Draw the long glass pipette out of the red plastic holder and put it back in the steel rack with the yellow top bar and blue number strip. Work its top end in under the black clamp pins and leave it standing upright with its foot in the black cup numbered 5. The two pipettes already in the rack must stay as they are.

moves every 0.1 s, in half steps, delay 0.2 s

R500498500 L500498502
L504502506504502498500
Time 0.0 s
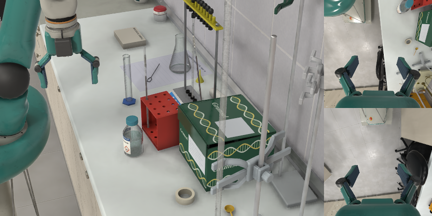C533 R364664463500600500599500513096e310606511 L449650503500600500599500513096e424601570

L509508517510506497500
L516518531520510495500
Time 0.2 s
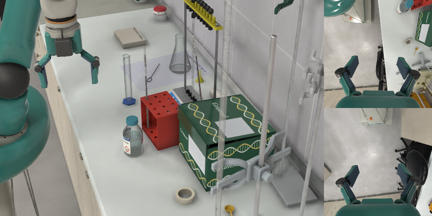C533 R364664463500600500599500513096e310606511 L449650503501600501599499513096e424601569

L523530544528514494500
L533538556539520490500
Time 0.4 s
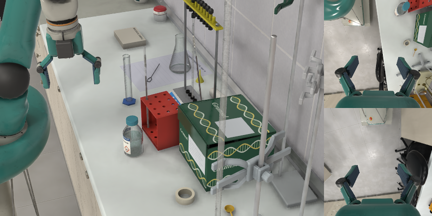C533 R364664463500600500599500513096e310606511 L451652506502600508600497509096e424601569

L538542566545524489500
L540546571547524487500
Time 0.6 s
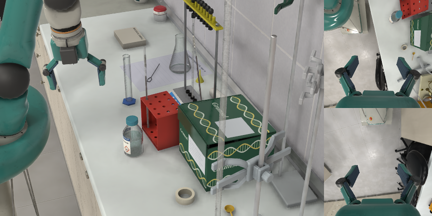C533 R364664463500600500599500513096e310606511 L454657512506598521600493501096e424601567

L542548571549526487489
L542546571549526487500
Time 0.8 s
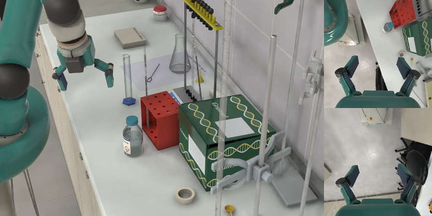C533 R364664463500600500599500513096e310606511 L458662519513592536599489491096e425601565

L542546571549526487478
L542546571549526485500
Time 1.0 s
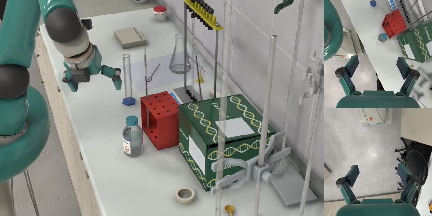C533 R364664463500600500599500513096e310606511 L463667527521584551597488479096e426602563

L542544571549526485471
L542544569549526487500
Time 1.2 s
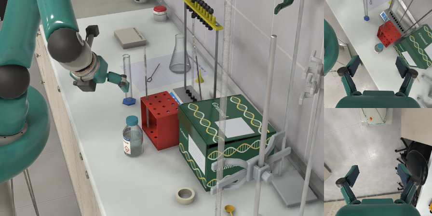C533 R364664463500600500599500513096e310606511 L467672534530572562594488468081e427602561

L540544567547524487485
L536538558541522489500
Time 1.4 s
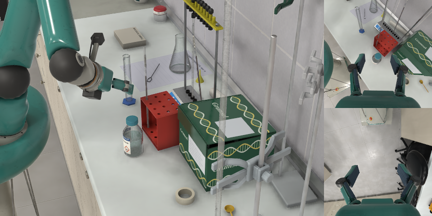C533 R364664463500600500599500513096e310606511 L472677542540558571590490457063e429603558

L529532548535520490500
L522524537526516494500
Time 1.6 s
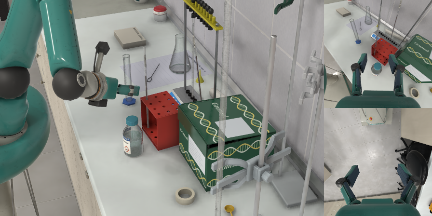C533 R364664463500600500599500513096e310606511 L476682548548545576586494449052e432605554

L516516527518510495500
L511510517512506497500
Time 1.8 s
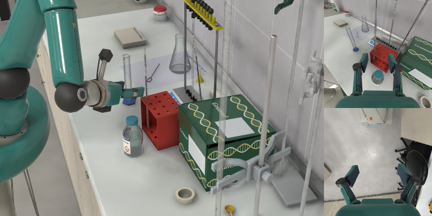C533 R364664463500600500599500513096e310606511 L478685553553535577582498443052e435607551

L505506510508504497500
hold
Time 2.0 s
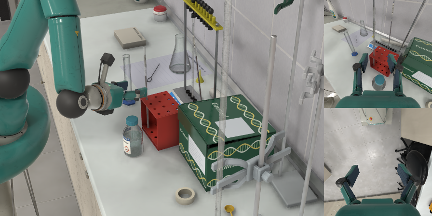C533 R364664463500600500599500513096e310606511 L480686554556531577581500441052e437608549

hold
hold
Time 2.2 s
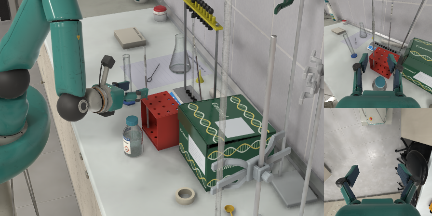C533 R364664463500600500599500513096e310606511 L480687555557529577581500441052e438609548

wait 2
L500496502
hold
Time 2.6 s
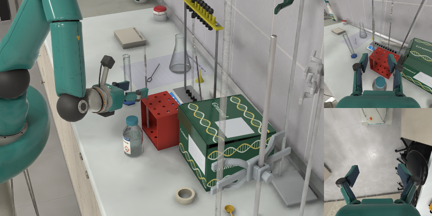C533 R364664463500600500599500513096e310606511 L480687555557529577581500441052e438609548

hold
hold
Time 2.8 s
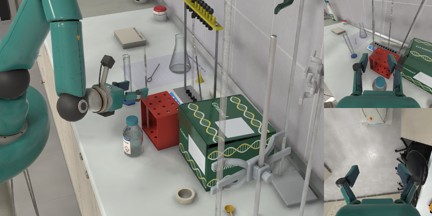C533 R364664463500600500599500513096e310606511 L480686555557529577581500441052e438609548

L503504510500500500489
L507512522500500500484
L514522539
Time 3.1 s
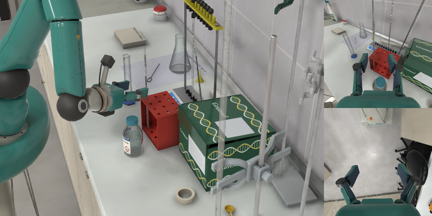C533 R364664463500600500599500513096e310606511 L480686555557529577581500441052e438609549

L517530549500500500480
L519530549
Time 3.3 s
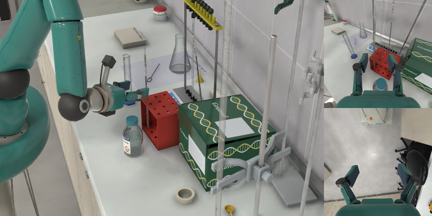C533 R364664463500600500599500513096e310606511 L481688558557529577581500441047e439609549

L517524543500500500495
L514516533
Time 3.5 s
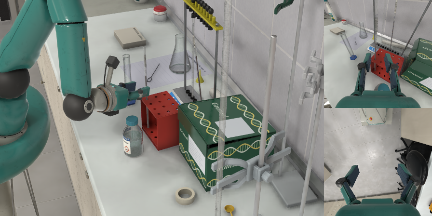C533 R364664463500600500599500513096e310606511 L483692564556529577581500441031e441611550

L513510523498502500497
L509504515
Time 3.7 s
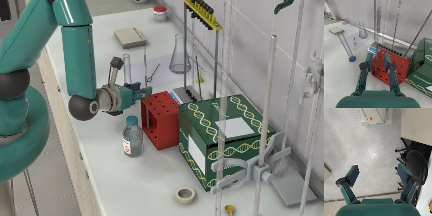C533 R364664463500600500599500513096e310606511 L485695568556529577581500441026e443612551

L505500508500500500500
hold
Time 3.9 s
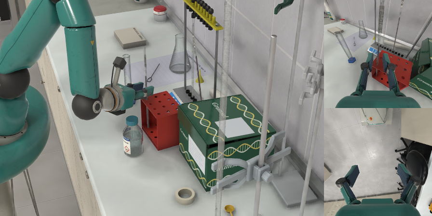C533 R364664463500600500599500513096e310606511 L486696570557529577580500441024e443612551

hold
L500498502500500500476
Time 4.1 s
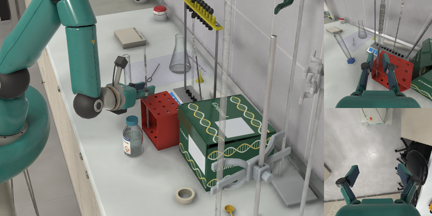C533 R364664463500600500599500513096e310606511 L487696571557529577580500441024e444612551

hold
hold
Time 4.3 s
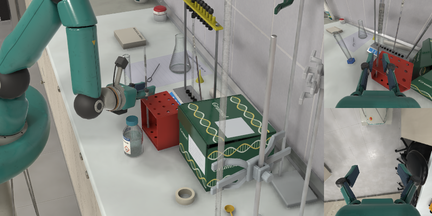C533 R364664463500600500599500513096e310606511 L487696571557529577580500441022e444612551

hold
L500496500
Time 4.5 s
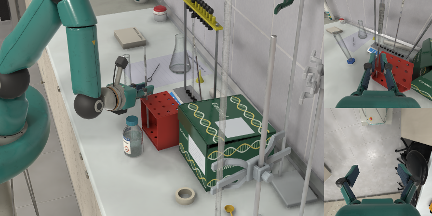C533 R364664463500600500599500513096e310606511 L487696571557529577580500441005e444612551

L500484500
L500468500
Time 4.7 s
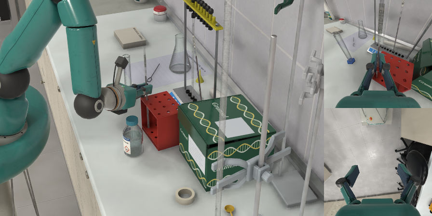C533 R364664463500600500599500513096e310606511 L487696571557529577580500441004e443612551

L498448502
L498432502
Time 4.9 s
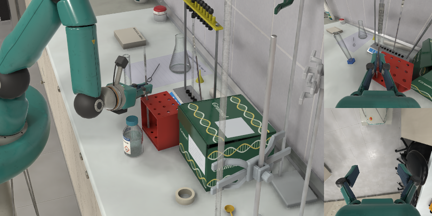C533 R364664463500600500599500513096e310606511 L487694571557529577580500441004e441610553

L500418500
L500410500
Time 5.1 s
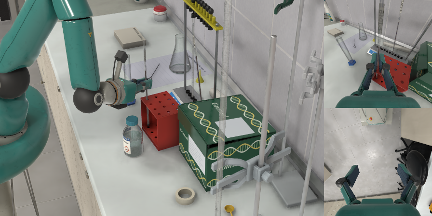C533 R364664463500600500599500513096e310606511 L487688571557529577580500440004e435606557

L500420502
L500436502
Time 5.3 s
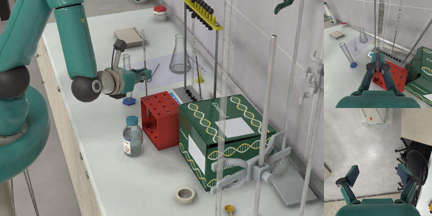C533 R364664463500600500599500513096e310606511 L487679571557530577580500441004e428603563

L500454502
L500468500
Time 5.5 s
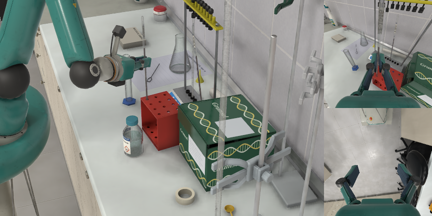C533 R363664463500600500599500513096e310606511 L486671571557530577580500441004e424601567

L500478500
L500486500
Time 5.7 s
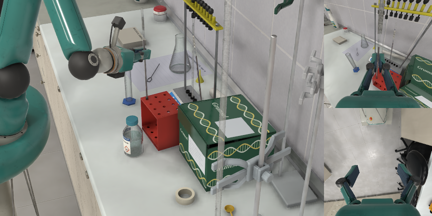C533 R364664463500600500599500513096e310606511 L486667571557529577580500441004e422600569

hold
hold
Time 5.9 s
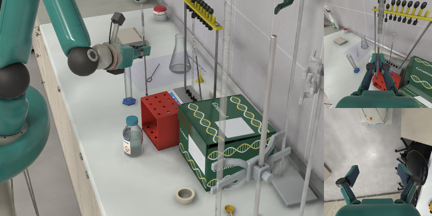C533 R364664463500600500599500513096e310606511 L486665571557529577580500441004e421600570

hold
L511498509500504498500
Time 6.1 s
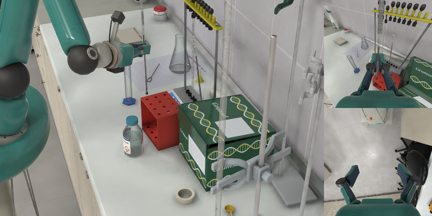C533 R364664463500600500599500513096e310606511 L486665571557529577580500441004e421600570

L521498517502510496500
L534498530502518494500
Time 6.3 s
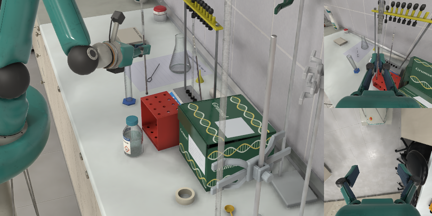C533 R364664463500600500599500513096e310606511 L487665571558529576580499440004e421600570

L548500539504526492500
L561504548505532490500
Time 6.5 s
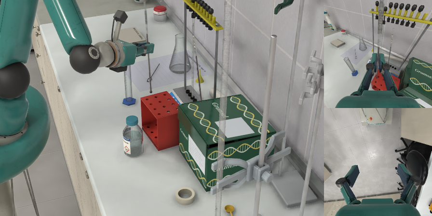C533 R364664463500600500599500513096e310606511 L491665574563527573576499435004e419600571

L569514552505534488500
L571534553505532490500
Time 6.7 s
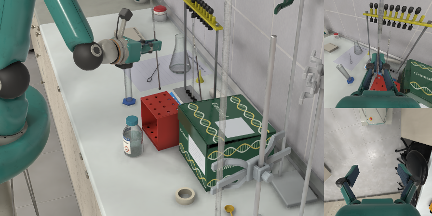C533 R363664463500600500599500513096e310606511 L497665579571523566568497427004e417599571

L569558550504526492500
L563572544504518494500
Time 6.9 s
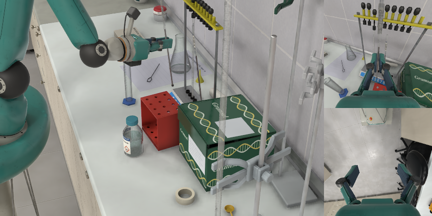C533 R363664463500600500599500513096e310606511 L505668585579519558559496420004e419600568

L554572535502512496500
L542560527
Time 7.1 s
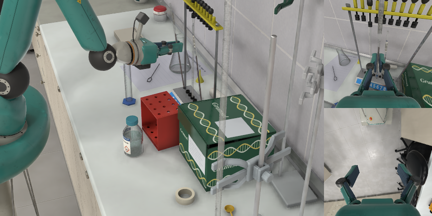C533 R364664463500600500599500513096e310606511 L512676590584516552554497416004e430603566

L531546518500504498500
L519530509
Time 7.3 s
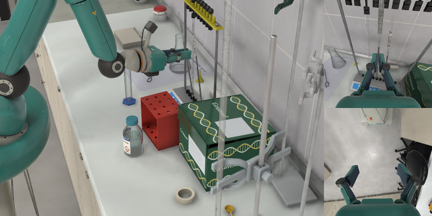C533 R364664463500600500599500513096e310606511 L517683593585515550551497414004e439608566

L510520503
L502512502
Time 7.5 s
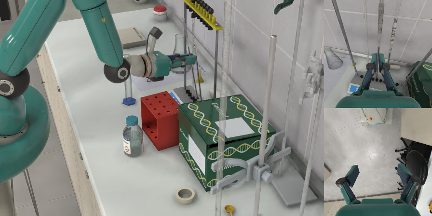C533 R364664463500600500599500513096e310606511 L519687594586515549550497414004e443611567

L500508502
hold
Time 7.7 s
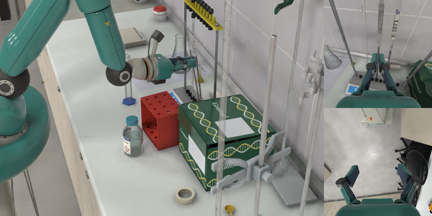C533 R364664463500600500599500513096e310606511 L520689594586514549550496414004e445612567

hold
hold
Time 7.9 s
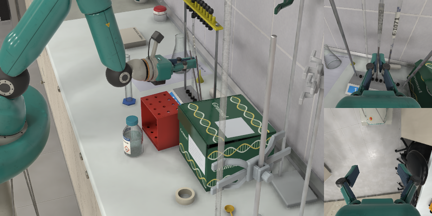C533 R363664463500600500599500513096e310606511 L519689594586514549550496414004e446612567

L500500500500500502500
L500496498
L498496498
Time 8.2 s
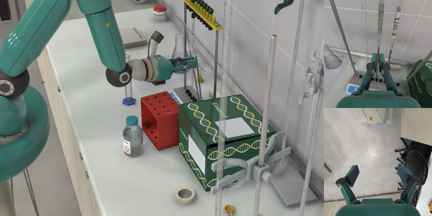C533 R363664463500600500599500513096e310606511 L520689594586514549550497414004e445612567

L494496498
L494496498
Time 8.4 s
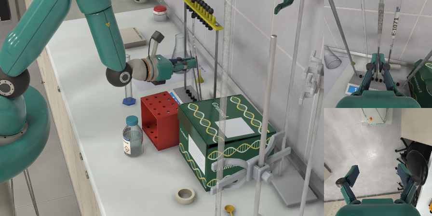C533 R364664463500600500599500513096e310606511 L519688594586515549550497414004e445612567

L496498500
L498500500
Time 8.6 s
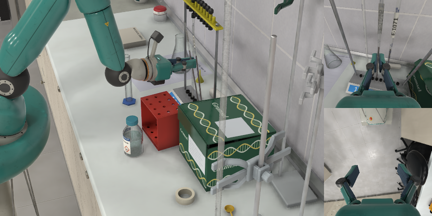C533 R364664463500600500599500513096e310606511 L519688594586515549550497414004e444612567

L498502500
L498502500
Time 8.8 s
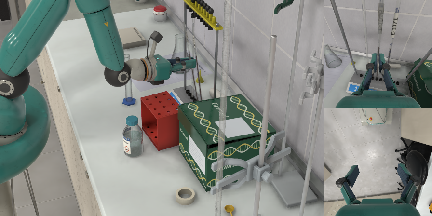C533 R364664463500600500599500513096e310606511 L518689594586515549550497414004e445612567

L496502500
L494502498
